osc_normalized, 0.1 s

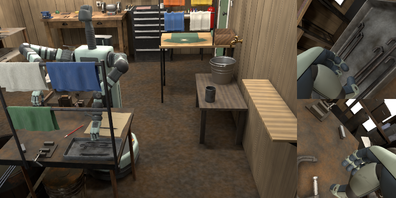R 426 -263 885, -1 0 -100, 100 -1 -1, 39, tips 12 13 104, 18 65 105, 3 65 105, -11 65 102. L 602 218 773, -4 0 -100, -99 -14 4, 6, tips 14 -26 91, 15 -53 92, 5 -37 62, -8 -34 55. Base. Camera 1741 892 1724, -85 -24 -47, -25 97 -4

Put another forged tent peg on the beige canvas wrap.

[0.000, 0.000, 0.000, 0.000, 0.000, 0.000, 0.02, 0.000, 0.000, 0.000, 0.000, 0.000, 0.000, 0.000, 0.000, 0.000, 0.000, 0.000, 0.000, 0.022, 0.001, -0.031, -0.003, 0.003, -0.001, 0.85, 0.000, 0.000, 0.000, 0.000, 0.000, 0.000, 0.000, 0.000, 0.000, 0.000, 0.000, 0.000, 0.000, 0.000, 0.000]
